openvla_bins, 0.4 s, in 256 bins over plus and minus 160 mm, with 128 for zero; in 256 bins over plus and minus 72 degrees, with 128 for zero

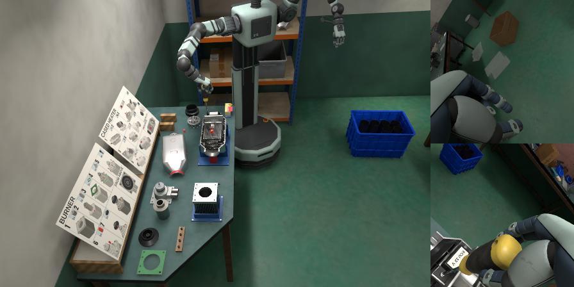R -54 -278 1695, 3 68 73, 100 2 -5, 24, tips 12 19 104, 20 57 106, 6 54 104, -8 36 47. L 721 -585 1887, 8 72 69, -8 -69 72, 5, tips 13 -26 104, 13 -52 106, 5 -36 63, -9 -34 56. Base. Camera 2060, -7 -73 -68

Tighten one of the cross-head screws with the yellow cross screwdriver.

128 131 131 128 128 128 29 128 128 128 128 128 128 128 128 128 128 128 128 128 128 128 128 128 128 17 128 128 128 128 128 128 128 128 128 128 128 128 128 128 128
